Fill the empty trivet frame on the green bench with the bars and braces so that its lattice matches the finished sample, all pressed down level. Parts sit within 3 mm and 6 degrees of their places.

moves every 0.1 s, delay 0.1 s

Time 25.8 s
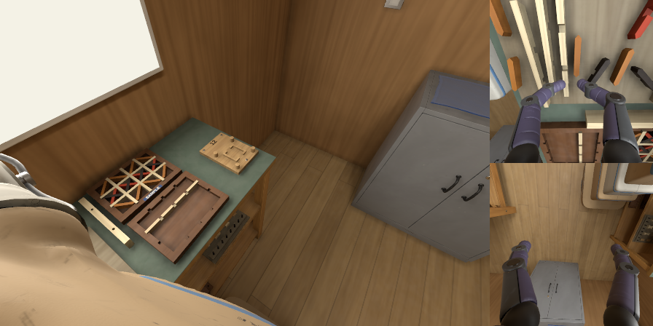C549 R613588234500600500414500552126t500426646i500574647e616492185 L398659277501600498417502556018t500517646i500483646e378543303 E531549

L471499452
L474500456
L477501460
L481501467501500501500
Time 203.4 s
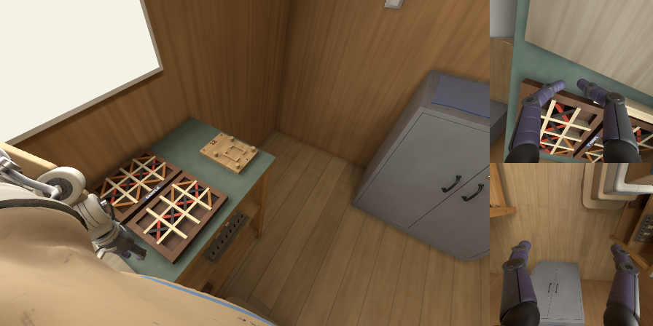C549 R613588234500600500414500552126t500426646i500574647e616492185 L420660295502600500402502519017t500517646i500483646e380547306 E531549

L487499447500510500500
L488499448501510500500
L487499447501511500500
L487499449501510500500e496530481
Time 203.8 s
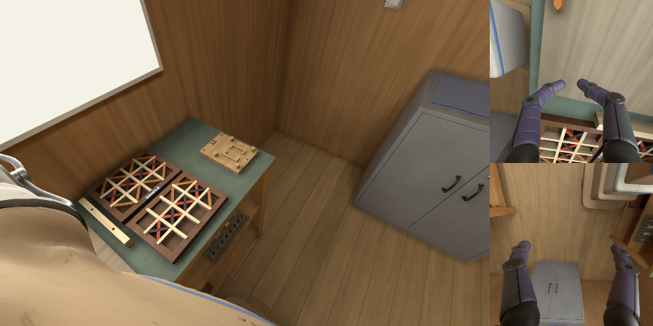C549 R613588234500600500414500552126t500426646i500574647e616492185 L415660272501600499406502534017t500517646i500483646e378552301 E531549

L486500450502510500500
L487501453502510500500
L489501460502508501500
L493502468501506501500
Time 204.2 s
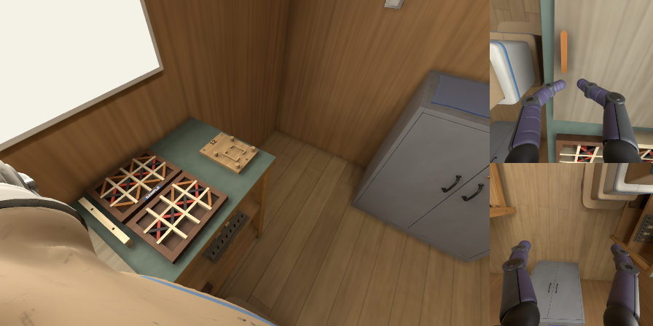C549 R613588234500600500414500552126t500426646i500574647e616491185 L409660252500600499412501547017t500517646i500483646e377565289 E531549

L495502478501504500500
L497502487501503500500
L498501493
hold
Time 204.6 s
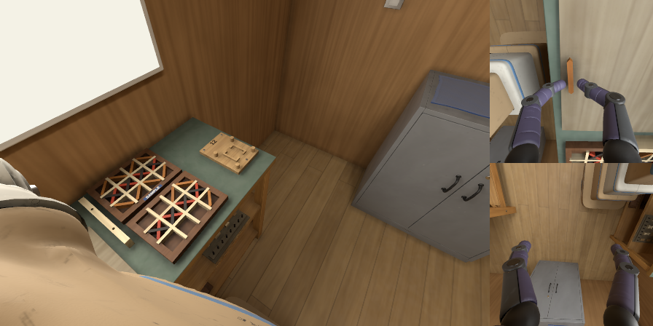C549 R613588234500600500414500552126t500426646i500574647e616491185 L407661245500600500414500551017t500517646i500483646e377570284 E531549

hold
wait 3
L500500501
hold
hold
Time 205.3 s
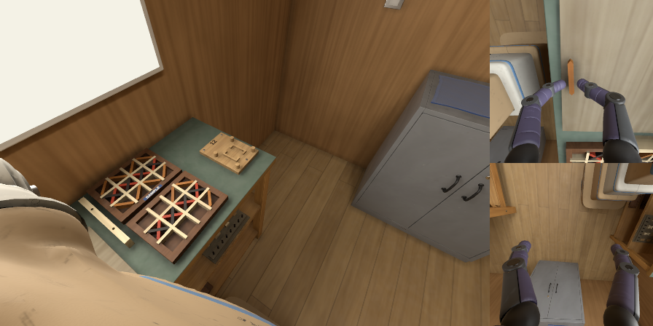C549 R613588234500600500414500552126t500426646i500574647e616491185 L408661245500600500414500551017t500517646i500483646e377570284 E531549

hold
L500502500
L501506500
L501509500
L500509500t500495500i500505500
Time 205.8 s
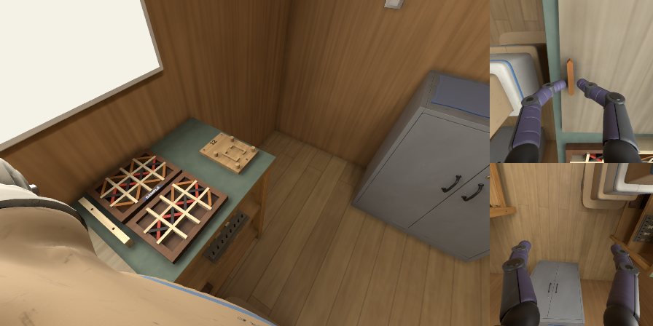C549 R613588234500600500414500552126t500426646i500574647e616491185 L408663245500600500414500551017t500517646i500483646e378571284 E531549

L500507500
L500504499t500495500i500505500
Lt500495500i500505500
Lt500498500i500501500
